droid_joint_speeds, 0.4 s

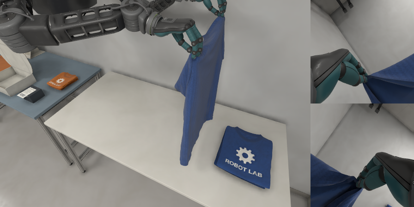R joints 70 44 -68 86 13 -42 65, 779 -244 1497, 64 1 -77, 77 0 64, 0, tips 17 40 125, 22 52 126, 8 51 126, -12 47 121. L joints 47 10 -26 84 -6 -53 31, 780 136 1506, 65 -1 -76, -76 0 -65, 0, tips 16 -44 124, 22 -53 126, 4 -46 124, -13 -47 122. Torso joints 751. Base. Camera 887 -741 1745, -32 65 -69, 90 44 0

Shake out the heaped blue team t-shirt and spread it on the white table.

[0.01, -0.01, 0.00, -0.01, 0.00, 0.00, 0.00, 1.00, 0.000, 0.000, 0.000, 0.000, 0.000, 0.000, 0.000, 0.000, 0.000, 0.000, 0.000, 0.000, 0.01, 0.00, 0.00, -0.01, 0.00, 0.01, 0.00, 1.00, 0.000, 0.000, 0.000, 0.000, 0.000, 0.000, 0.000, 0.000, 0.000, 0.000, 0.000, 0.000, 0.000, 0.006, 0.000, -0.001]
